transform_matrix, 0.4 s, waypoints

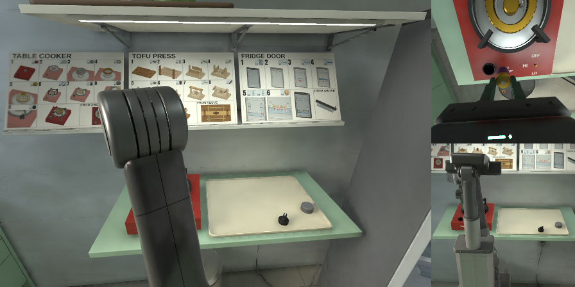R 521 164 163, 0 -1 -100, 0 -100 1, 32. Base. Head -5 24. Camera -77 -7 618, 91 -8 -41, -9 -100 0
matrix: 1.000 0.003 -0.003 0.521 0.003 -1.000 -0.008 0.164 -0.003 0.008 -1.000 0.163; gripper: 0.032
base: 0.000 0.000 0.000
head: -0.086 0.418

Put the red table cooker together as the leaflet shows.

matrix: 1.000 0.004 -0.002 0.524 0.004 -1.000 -0.001 0.211 -0.002 0.001 -1.000 0.149; gripper: 0.000
